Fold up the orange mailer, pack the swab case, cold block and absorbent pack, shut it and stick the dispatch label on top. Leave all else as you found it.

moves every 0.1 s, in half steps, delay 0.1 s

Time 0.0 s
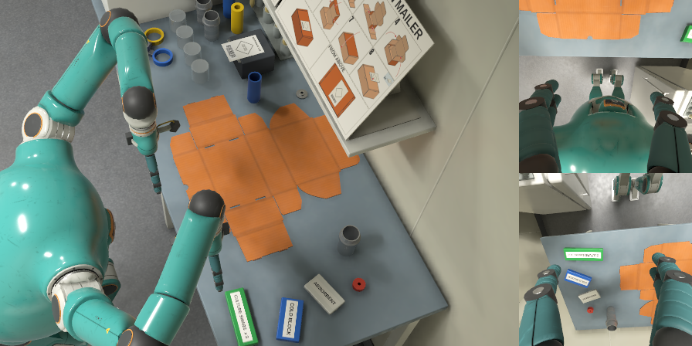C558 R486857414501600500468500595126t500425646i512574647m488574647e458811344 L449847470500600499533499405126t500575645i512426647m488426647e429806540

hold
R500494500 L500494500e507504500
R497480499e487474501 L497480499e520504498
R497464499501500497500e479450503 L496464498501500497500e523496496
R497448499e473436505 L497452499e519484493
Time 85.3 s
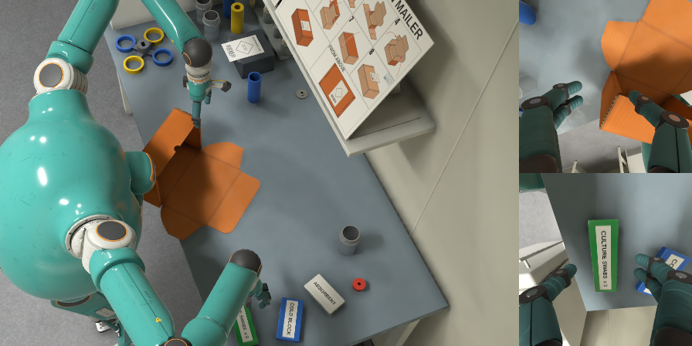C558 R506897398500600500597500526083t500449645i512549646m488549646e472812338 L477875531500600500485500401067t500543646i512459647m488459646e426796582

hold
Lt500499500
L499502498
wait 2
L498502501
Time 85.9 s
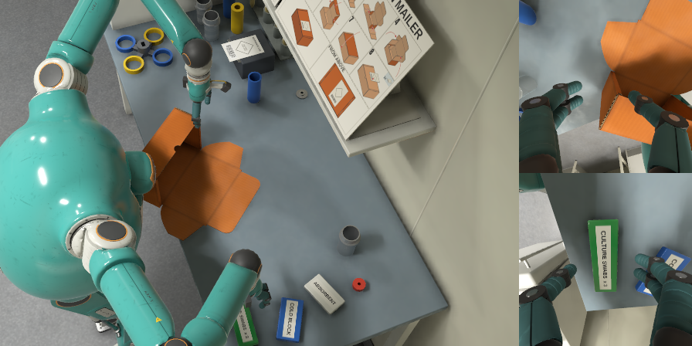C558 R506897398500600500597500526083t500449645i512549646m488549646e472812338 L477875531500600500485500401066t500542646i512459647m488459646e426796582

hold
L509500495t500492500i500508500m500508500
L526498485501502502500t500497500i500502500m500503500
L535500480502512508500t500488498i500510499m500510499
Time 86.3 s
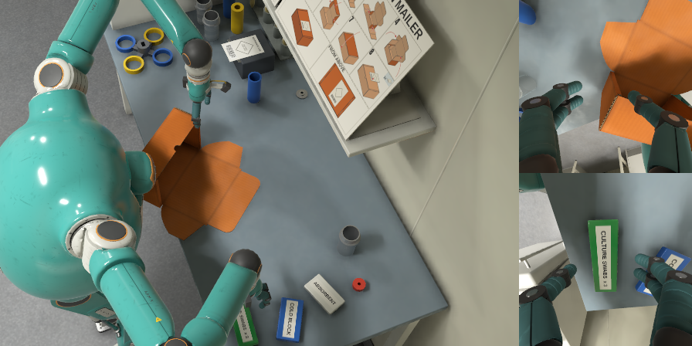C558 R506897398500600500597500526083t500449645i512549646m488549646e472812338 L478875530500600500484500401059t500538646i512462647m488462646e429796581

L532508479505528520500t500477494i500518497m500517497
L525514479508538530500t500496500i500505500m500505500
L520518479512542532500t500497500i500504500m500504500
L517520481513534534500t500509503i500496501m500496502
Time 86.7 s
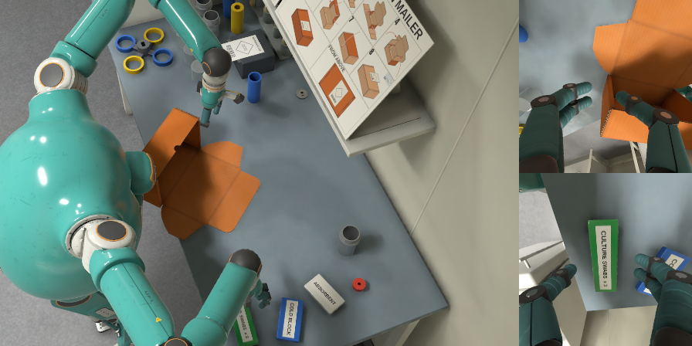C558 R506897398500600500597500526083t500449645i512549646m488549646e472812338 L484877526484599506464500407036t500525644i512473646m488473645e444799571

L511526484518520538500m500497501e579524426
L506532487524506544500e579532417
L503536489527500547500
L494538494525498543500
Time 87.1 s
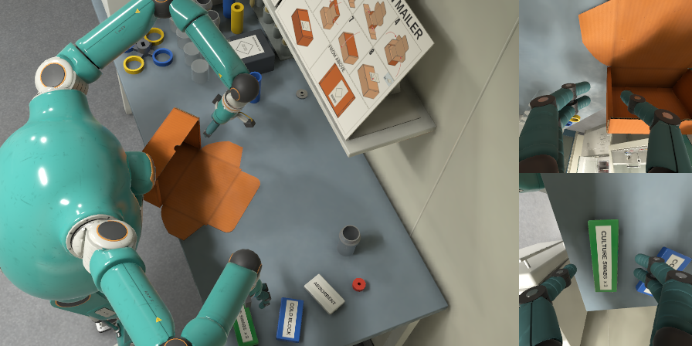C558 R506897398500600500597500526083t500449645i512549646m488549646e472812338 L485883523457587522453499412044t500531646i512470646m488470647e461806555

L480546502522498538500
L468546512518498531500e526542462
L458546520514500524500e515522475
L457540521509500516500e504514495
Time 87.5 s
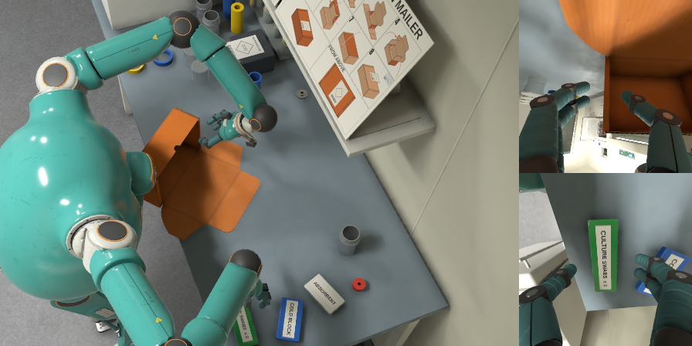C558 R506897398500600500596500526083t500449645i512549646m488549646e472812338 L480892525435568533454500411045t500532646i512470646m488470647e467815545

L462536518e498514513
L469528518e493506520
L470530515
L477524511
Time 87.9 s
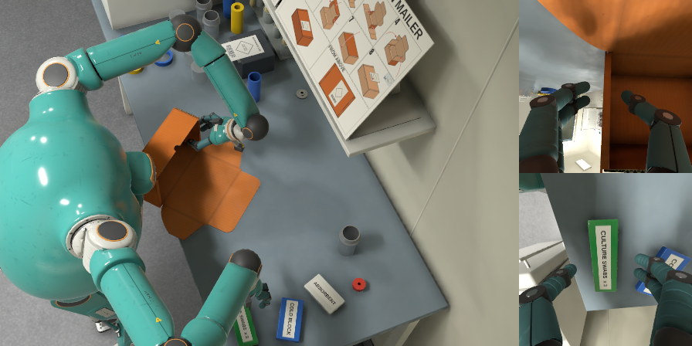C558 R506897398500600500597500526083t500449645i512549646m488549646e472812338 L472898528432564535454500411045t500532646i512470646m488470647e467817548

L490510506
hold
L500500500
hold
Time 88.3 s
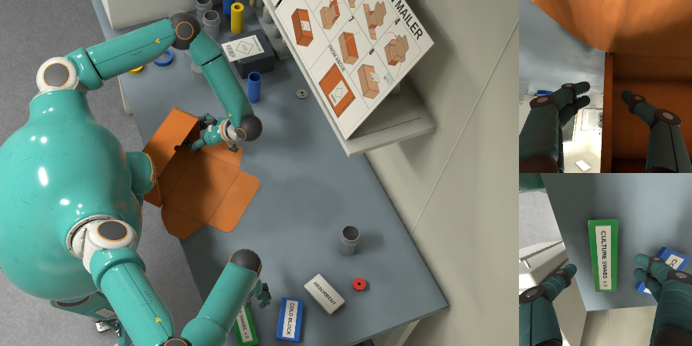C558 R506897398500600500597500526083t500449645i512549646m488549646e472812338 L469901530432564535454500411045t500532646i512470646m488470647e466818550

Lt500495500i500504500m500505500
hold
Lt500495500i500504500m500505500
L502500499t500495500i500504500m500505500
Lt500495500i500504500m500505500
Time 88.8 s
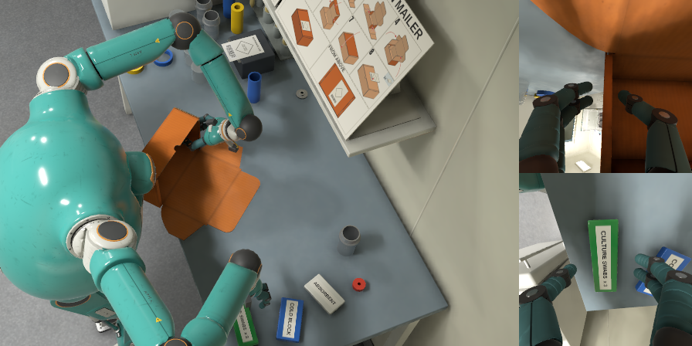C558 R506897398500600500597500526083t500449645i512549646m488549646e472812338 L469901530432564535454500411034t500526646i512475646m488475647e466818550

Lt500495500i500504500m500505500
Lt500495500i500504500m500505500
Lt500495500i500504500m500505500
L500500500500498500500t500495500i500504500m500505500
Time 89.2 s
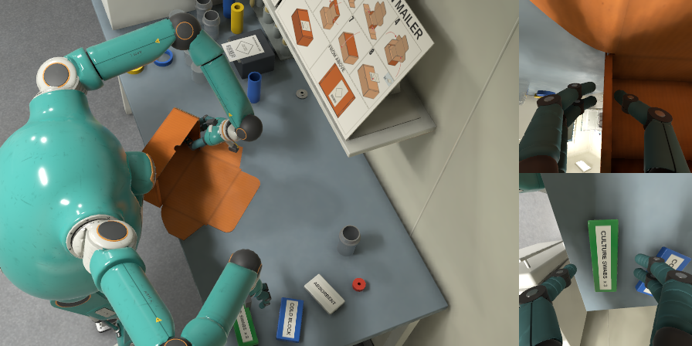C558 R506897398500600500597500526083t500449645i512549646m488549646e472812338 L469901530432564535454500411022t500519646i512479646m488481647e466818550

Lt500495500i500504500m500505500
Lt500495500i500504500m500505500
Lt500495500i500504500m500505500
L502500499t500495500i500504500m500505500
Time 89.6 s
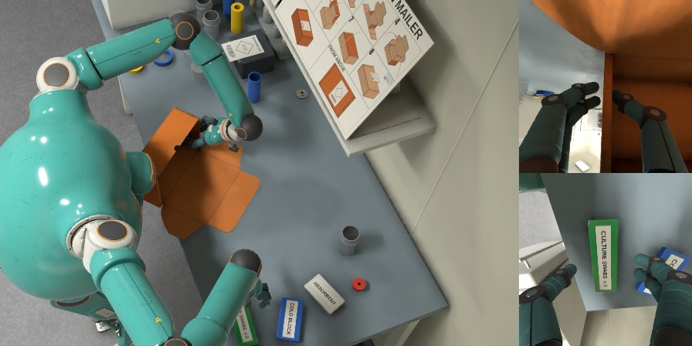C558 R506897398500600500597500526083t500449645i512549646m488549646e472812338 L469901529432564535455500411011t500514646i512484646m488487647e466818550

Lt500495500i500504500m500505500
Lt500500499i500504501m500500499
Li500504500m500500499
Lt500500499i500505500
Lt500493498i500503499m500505499
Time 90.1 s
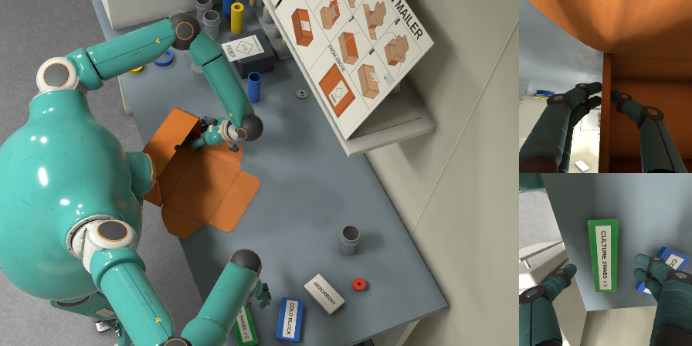C558 R506897398500600500597500526083t500449645i512549646m488549646e472812338 L470901529432564535455500411009t500514646i512489647m488488646e466818550

Lt500482492i500510495m500513495
Lt500474486i500517491m500519491
Lt500474485i500520490m500521490
L504500500500496500500
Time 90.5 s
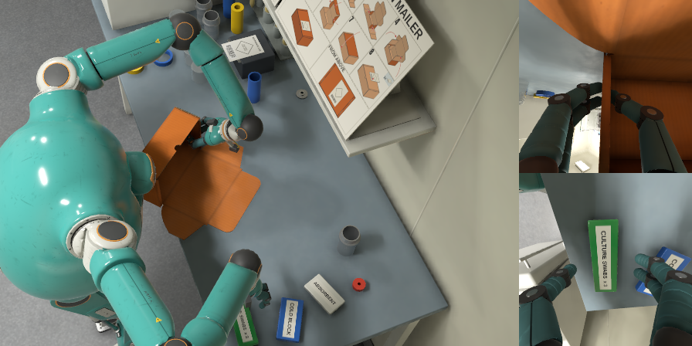C558 R506897398500600500597500526083t500449645i512549646m488549646e472812338 L470901529432564535455500411004t500510645i512489646m488490646e466818550

L512500500500492500500
L518498499500488500500i500519491
L523498500500486500500
L528500500500482500500
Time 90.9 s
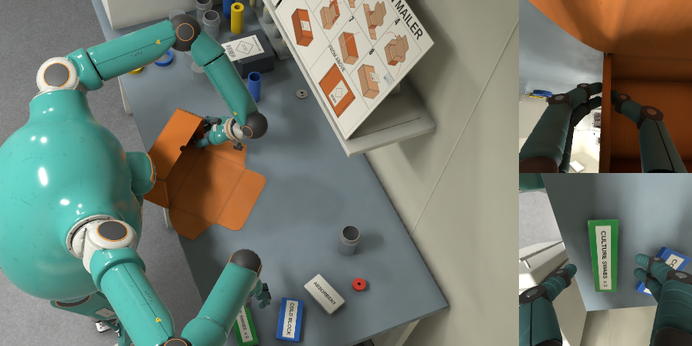C558 R506897398500600500597500526083t500449645i512549646m488549646e472812338 L473901529429564529462500408004t500510645i512490646m488490646e467820549

L533500501500478500500
L539498503499474498500
L542498501498472497500
L541498499499472494500
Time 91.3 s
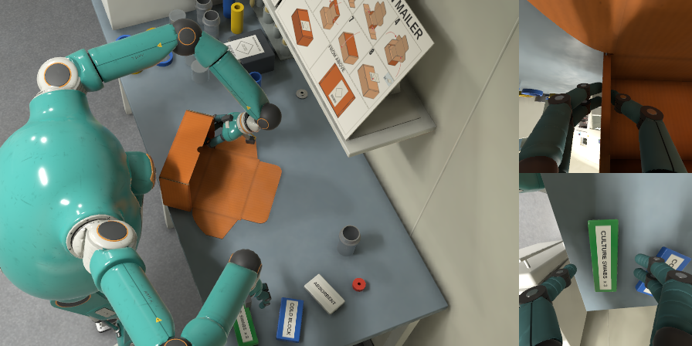C558 R506897398500600500597500526083t500449645i512549646m488549646e472812338 L481901529426565515480500402004t500510645i512490646m488490646e467824549

L543496498499472491500
L542492501499470487500
L539492500499470482500
L533490497499472475500
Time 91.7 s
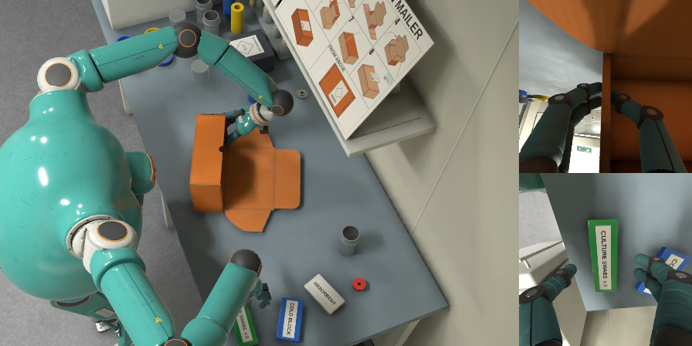C558 R506897398500600500596500526083t500449645i512549646m488549646e472812338 L490900529431572499502500400004t500510645i512490646m488490646e467825550

L527488495502472468500e477452532
L522486494506474462500
L518486492506474459500
L512488488509476455500
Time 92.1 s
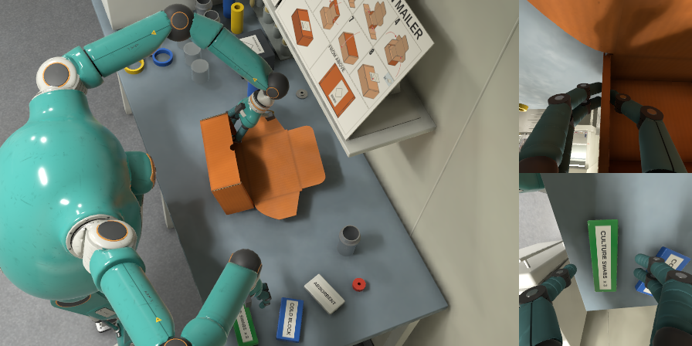C558 R506897398500600500597500526083t500449645i512549646m488549646e472812338 L496898527453588490521501402004t500510645i512490646m488490646e461814558

L507490484512480449500
L502492480515482447500
L501496478517484446500
L499500478520486447500
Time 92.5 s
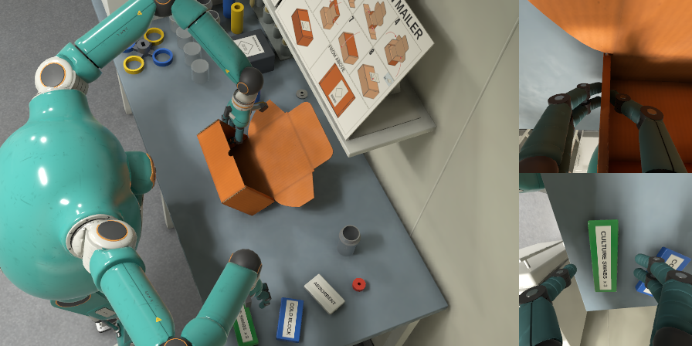C558 R506897398500600500597500526083t500449645i512549646m488549646e472812338 L498896524490599497534501406004t500510645i512489646m488490646e452799563

L496506477520488447500
L494512478521490448500
L492516479520492451500e514460441
L493518481519494454500e526504462
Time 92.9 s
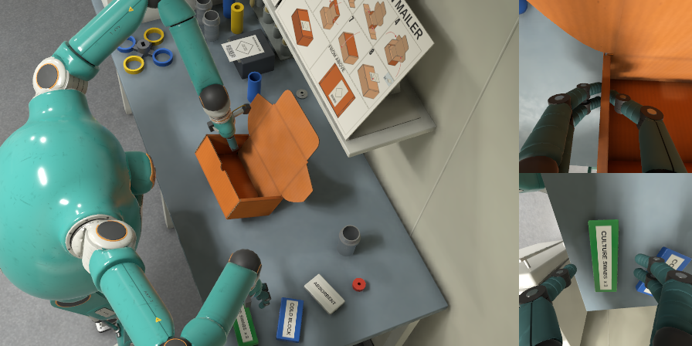C558 R506897398500600500597500526083t500449645i512549646m488549646e472812338 L497897519527595513541501409003t500510645i512489646m488490646e451787553

L497520483520496456500e537530469
L498520485519496457500
L499518487515496463500t500476487m500521489
L498514489512498472500
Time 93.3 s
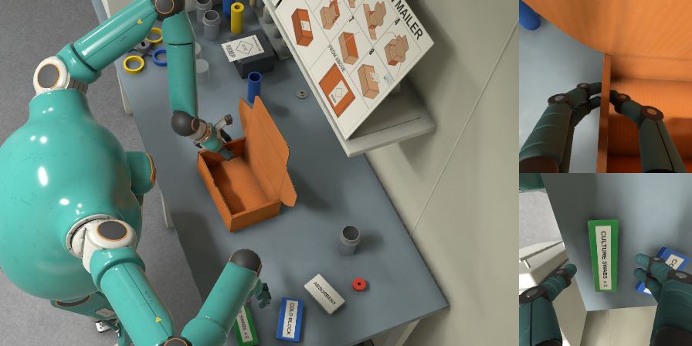C558 R506897398500600500597500526083t500449645i512549646m488549646e472812338 L497901516554580526543500410004t500510645i512490646m488489646e460794546

hold
L502506499502500496500
hold
hold
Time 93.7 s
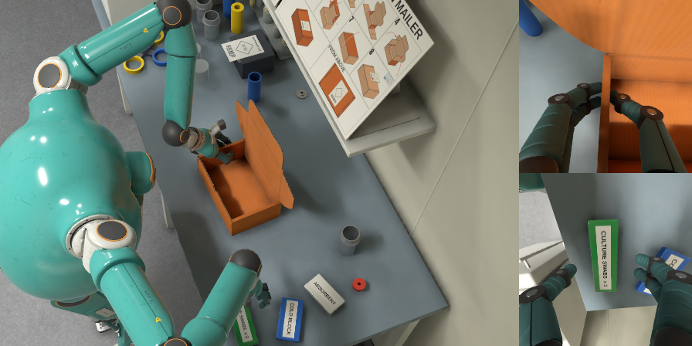C558 R506897398500600500596500526083t500449645i512549646m488549646e472812338 L497901515559576528543500410003t500510645i512490646m488490646e462797544

L500500500500500500500
hold
hold
hold
Lt500481491i500515494m500516493
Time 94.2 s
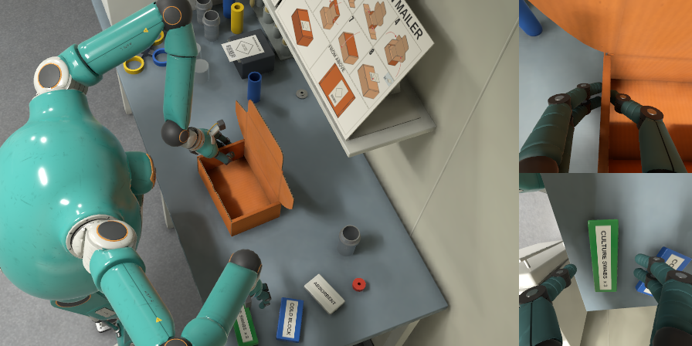C558 R506897398500600500597500526083t500449645i512549646m488549646e472812338 L497901515559576528543500410004t500510645i512490646m488490646e462797544

L504504502t500494497i500505498m500506498
L504506502500498500500t500501500i500499500m500499500
Lt500502500i500498500m500498500
Lt500503500i500497500m500497500
Lt500504500i500496500m500496500
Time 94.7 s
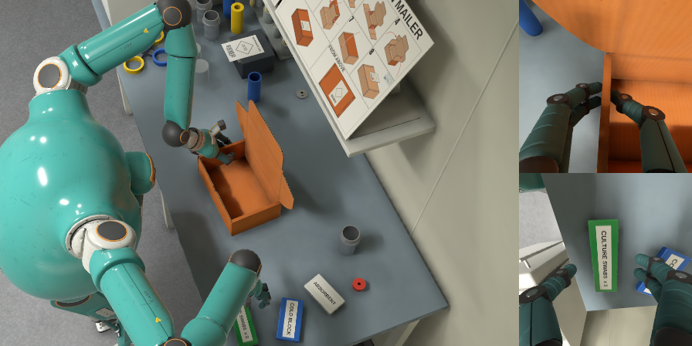C558 R506897398500600500597500526083t500449645i512549646m488549646e472812338 L497901515559576528544500410008t500513645i512488646m488488646e462797544

Lt500513500i500488500m500488500
Lt500518500i500484500m500484500
Lt500514500i500486500m500486500
hold
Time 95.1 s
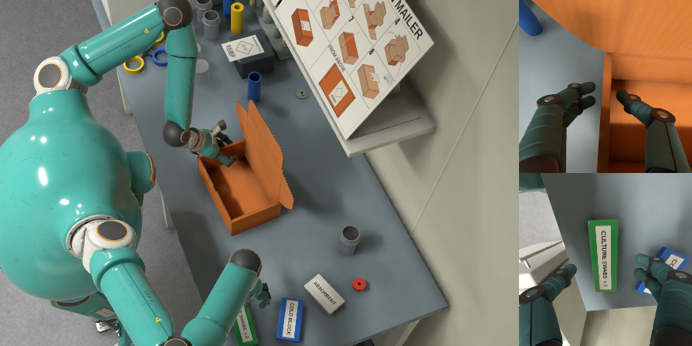C558 R506897398500600500597500526083t500449645i512549646m488549646e472812338 L497901515559576528544500410039t500529645i512473646m488473646e462798544

hold
hold
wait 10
L500496500501500502500
L498476501499500505500
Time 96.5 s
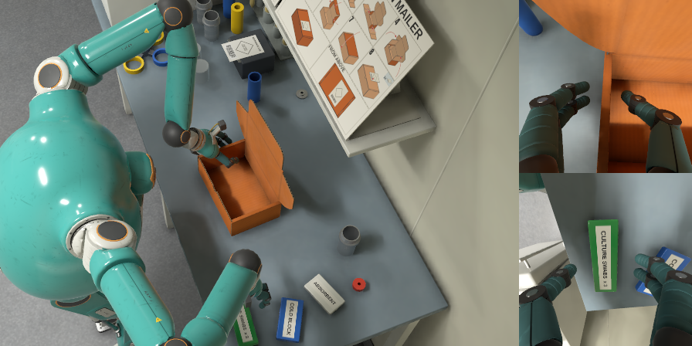C558 R506897398500600500597500526083t500449645i512549646m488549646e472812338 L497901515558576529544500410045t500531645i512470646m488470646e462797544

L497454499496500509500e468448512
L496442498494502510500e459440513
L493440500495504515500e452440517
L481440511496512528500e433432532
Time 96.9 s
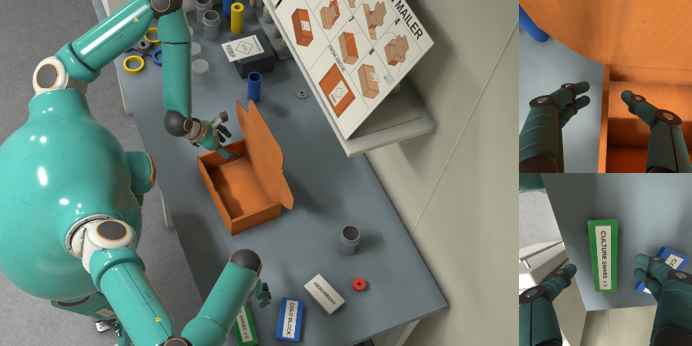C558 R506898398500600500597500526083t500449645i512549646m488549646e472812338 L496890515552582525543501410045t500531645i512470646m488470646e454786547

L470434520497524539500
L461442528496536541500
L460450530497544539500e419478571
L458456536499550533500e425510586
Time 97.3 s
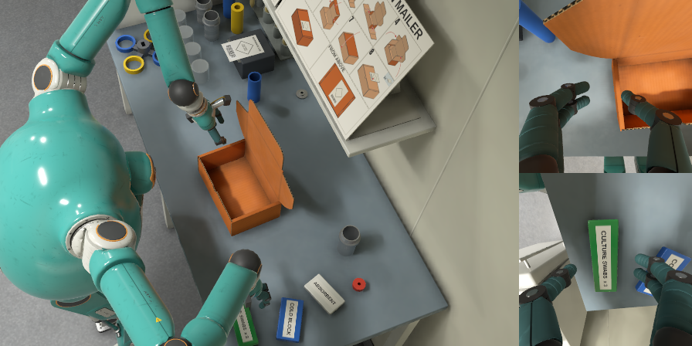C558 R506897398500600500596500526083t500449645i512549646m488549646e472812338 L488878520532594513519507402045t500531645i512470646m488470646e436775559

L457462541499554531500
L456466544499558531500
L458464543498558529500
L457462541498558529500
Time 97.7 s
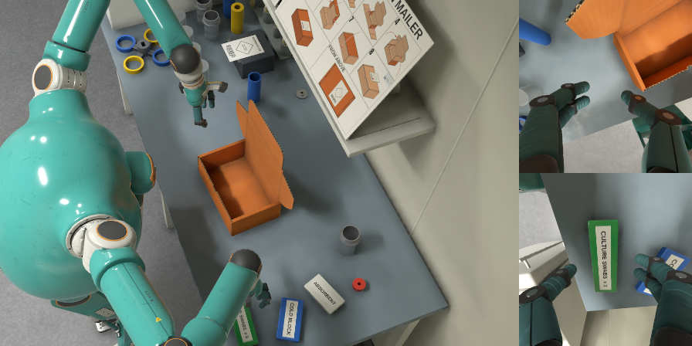C558 R506897398500600500597500526083t500449645i512549646m488549646e472812338 L478870529514599503477506403045t500531645i512470646m488470646e421780574

L457464541498556529500
L472476528500540521500
L490492511
L498500501
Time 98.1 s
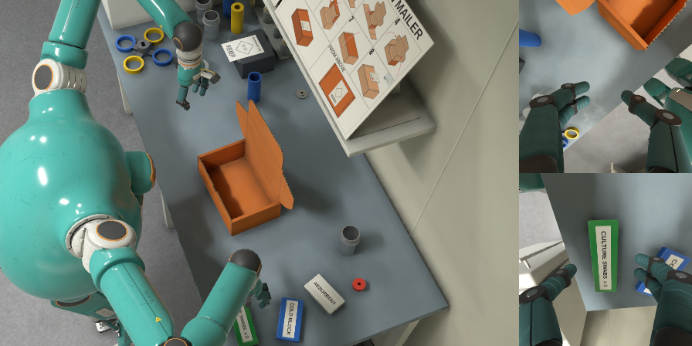C558 R506897398500600500597500526083t500449645i512549646m488549646e472812338 L471865535501600499451500413045t500531645i512470646m488470646e415783579

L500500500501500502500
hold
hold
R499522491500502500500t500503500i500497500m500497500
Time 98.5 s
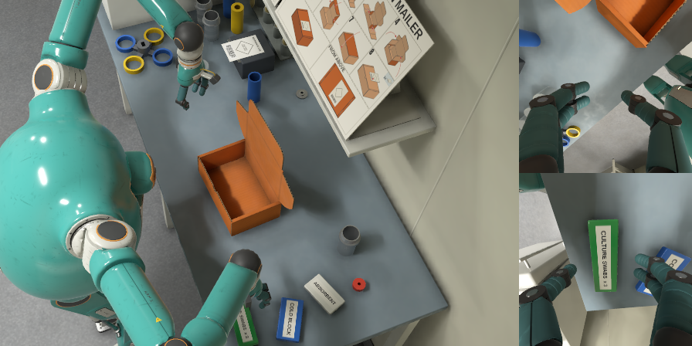C558 R506897398500600500597500526083t500449645i512549646m488549646e472812338 L471865535500600500450500413045t500531645i512470646m488470646e416783578

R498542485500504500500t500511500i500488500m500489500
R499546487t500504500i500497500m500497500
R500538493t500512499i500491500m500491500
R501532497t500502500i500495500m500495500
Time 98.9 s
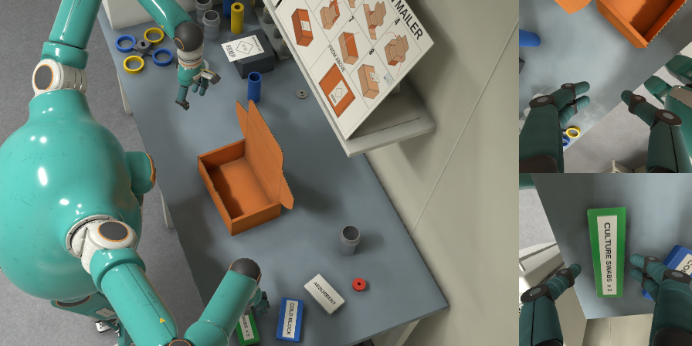C558 R506906396500600500597500525069t500457645i512543646m488543646e474814338 L471865535500600500451500413045t500531645i512470646m488470646e416783578

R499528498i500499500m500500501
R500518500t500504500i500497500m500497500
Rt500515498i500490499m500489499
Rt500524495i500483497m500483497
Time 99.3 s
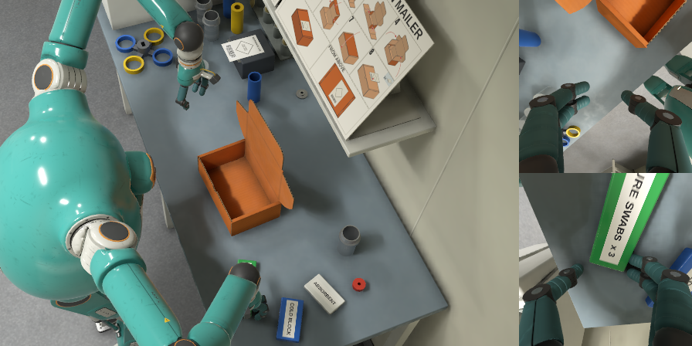C558 R506909396501600500597499525056t500464645i512538646m488538646e475815339 L471865535500600500451500413045t500531645i512470646m488470646e416782578

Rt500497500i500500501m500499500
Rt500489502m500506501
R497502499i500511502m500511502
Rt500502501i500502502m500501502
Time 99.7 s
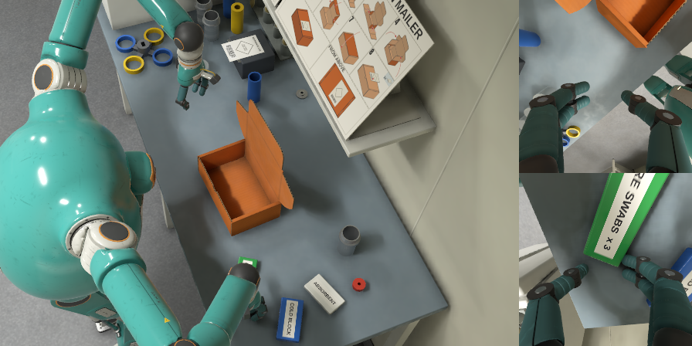C558 R506910396501600500597499525051t500465645i512531646m488533646e475815338 L471865535500600500451500413045t500531645i512470646m488470646e416783578

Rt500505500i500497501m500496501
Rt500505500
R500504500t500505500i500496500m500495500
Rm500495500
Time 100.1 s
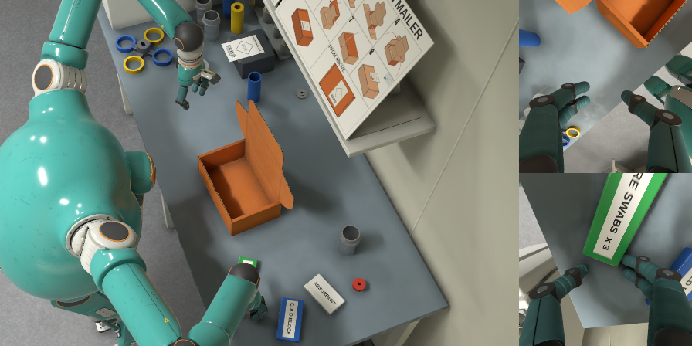C558 R506909396501600500597499525045t500469645i512530646m488532646e475815338 L471865535500600500451500413045t500531645i512470646m488470646e416783578

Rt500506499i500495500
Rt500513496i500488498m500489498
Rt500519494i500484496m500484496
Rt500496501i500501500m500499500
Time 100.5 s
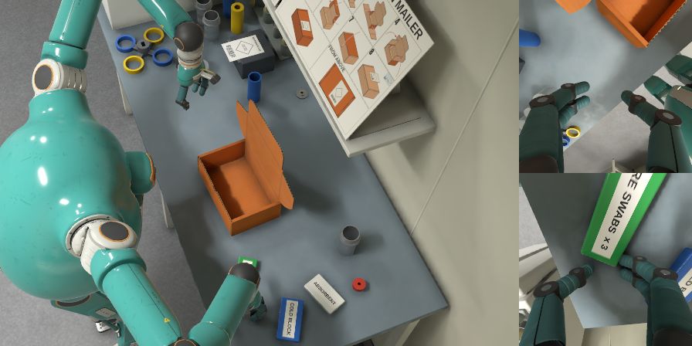C558 R506910396501600500597499525028t500479643i512523646m488525645e475815338 L471865535500600500451500413045t500531645i512470646m488470646e416783578

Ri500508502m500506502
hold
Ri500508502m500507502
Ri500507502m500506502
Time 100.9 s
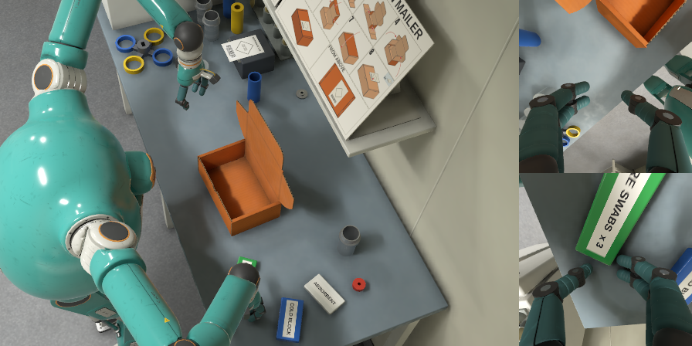C558 R506910396500600500597500525036t500472645i512525646m488525646e475815338 L471865535500600500451500413045t500531645i512470646m488470646e416782578

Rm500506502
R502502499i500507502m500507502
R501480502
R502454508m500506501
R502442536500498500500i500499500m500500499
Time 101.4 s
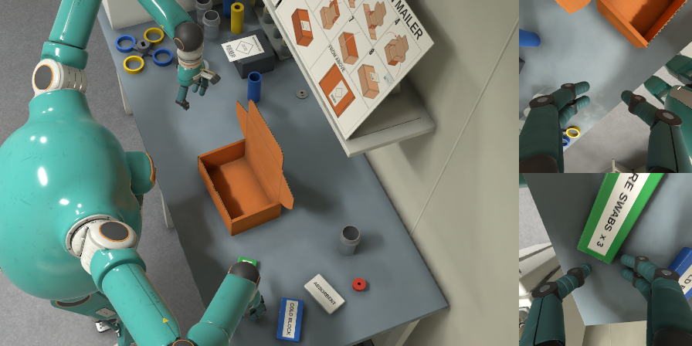C558 R506905396500600500597500525042t500472645i512531648m488531648e473814338 L472865535500600500451500413045t500531645i512470646m488470646e416783578

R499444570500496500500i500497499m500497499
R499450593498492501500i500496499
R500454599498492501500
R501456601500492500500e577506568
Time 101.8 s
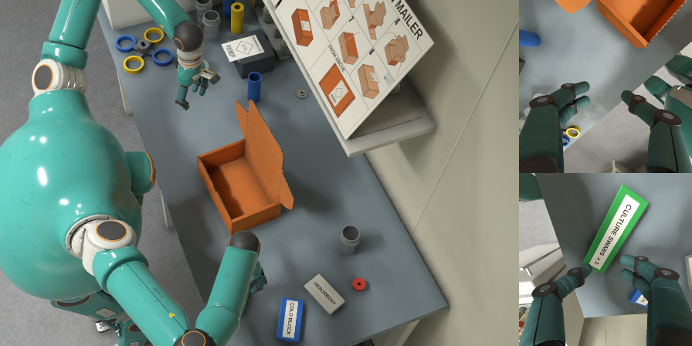C558 R506894414500600500596500529039t500472645i512528647m488528647e485816346 L471865535500600500451500413045t500531645i512470646m488470646e416782578

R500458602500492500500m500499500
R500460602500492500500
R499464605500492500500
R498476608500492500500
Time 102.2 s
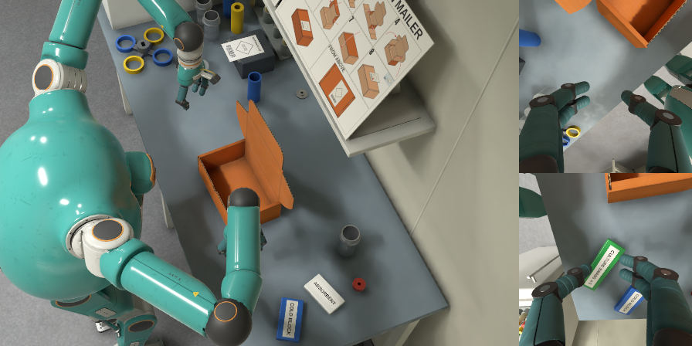C558 R505886434500600500594500534039t500472645i512528647m488528647e497816359 L471865535500600500451500413045t500531645i512470646m488470646e416783578

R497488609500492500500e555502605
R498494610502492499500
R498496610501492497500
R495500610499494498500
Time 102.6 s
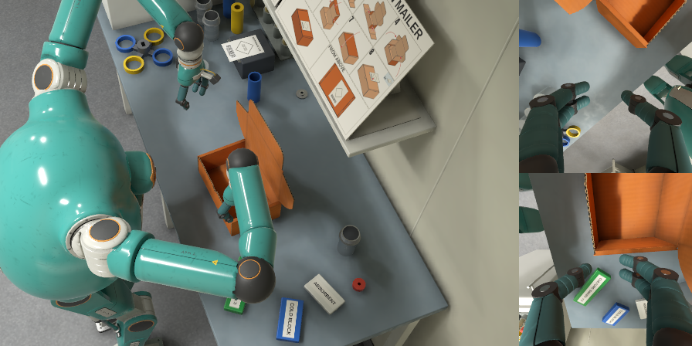C558 R504883458500600500592500539039t500472645i512528647m488528647e509817381 L471865535500600500451500413045t500531645i512470646m488470646e416782578

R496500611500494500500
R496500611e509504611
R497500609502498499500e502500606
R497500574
